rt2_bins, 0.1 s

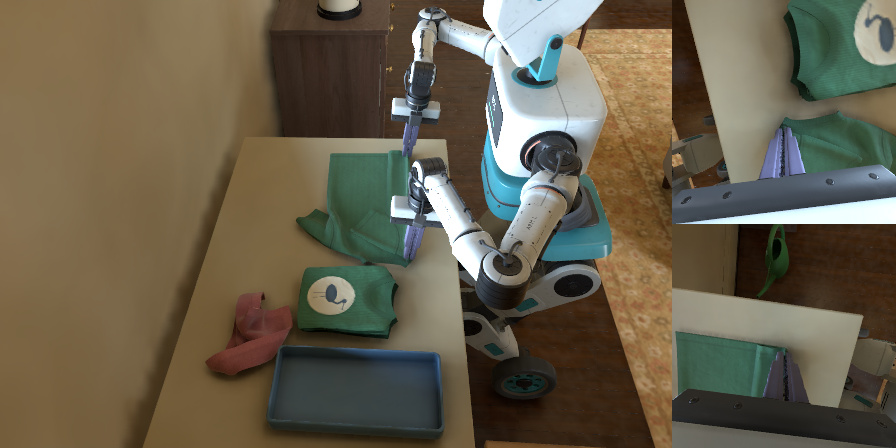R 340 -154 775, 11 1 -99, -99 -1 -11, 3. L 336 244 776, 11 1 -99, 99 1 11, 3. Base. Camera 394 1130 1790, 9 -69 -72, -100 -9 -5

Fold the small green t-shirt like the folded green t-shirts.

0 128 128 128 127 129 128 174 128 128 128 128 128 128 175 128 128 128
